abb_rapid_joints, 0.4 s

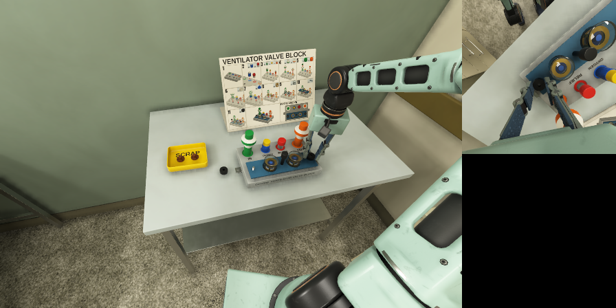R joints 53 41 59 104 -41 59 -152, 503 -81 77, 0 0 -100, 10 100 0, 29. Torso joints 327. Base. Camera -3 145 610, 66 8 -75, 13 -99 0
MoveAbsJ [53.1,40.9,59.3,104.0,-40.6,59.4,-152.2], vmax, fine, tool0;
g_MoveTo 28.6;
Set_torso [326.5];
Set_base [0.0,0.0,0.0];

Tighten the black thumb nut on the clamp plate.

MoveAbsJ [46.1,35.0,47.9,104.0,-31.2,54.9,-106.5], vmax, fine, tool0;
g_MoveTo 17.5;
Set_base [0.0,0.1,0.0];
